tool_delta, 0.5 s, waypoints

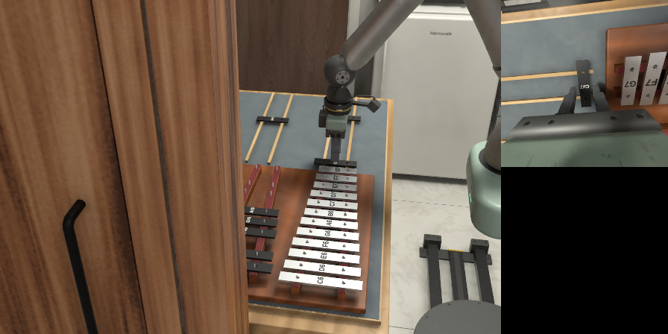R 194 801 1334, 0 100 0, -21 0 -98, 32. Base. Camera 1714, -2 53 85, 100 3 0

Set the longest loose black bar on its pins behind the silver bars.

R500501524500500499500 B500500500
